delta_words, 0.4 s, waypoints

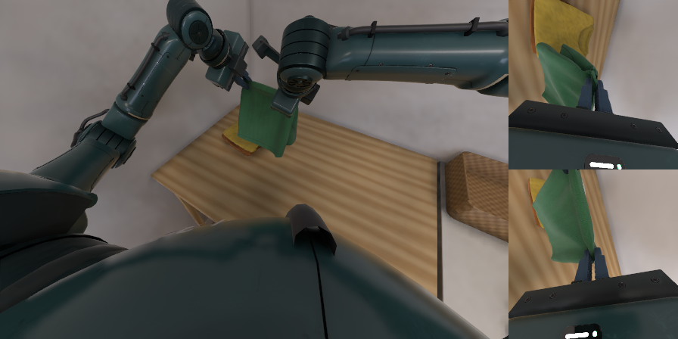R 92 234 402, 13 70 70, 47 -66 58, 7. L -23 235 492, 43 74 52, 45 -67 59, 7. Base. Head 14 53. Camera 1276, 0 80 61, 100 0 0

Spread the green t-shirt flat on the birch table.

R right 1 up 1 near 1 tipaway 0 open 1 L right 1 up 1 near 1 tipaway 0 close 1 B500500498
